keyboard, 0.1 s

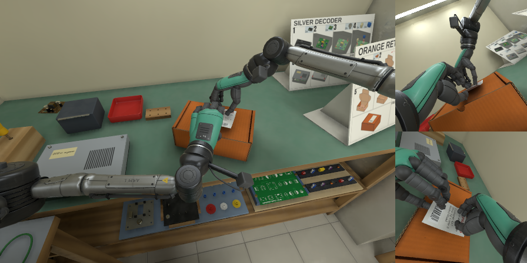R 76 336 441, -8 99 -7, -89 -4 46, 19, tips 16 32 123, 21 67 125, 4 65 124, -13 68 122, -27 70 109. L 52 317 369, 24 55 80, -13 83 -54, 24, tips 15 -26 124, 21 -65 125, 4 -64 125, -13 -65 122, -27 -67 109. Base. Head 7 34. Camera 435, -1 70 72, 100 2 0

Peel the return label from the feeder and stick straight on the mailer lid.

R> z5 L> s1 x3 thumb 0 -1 0
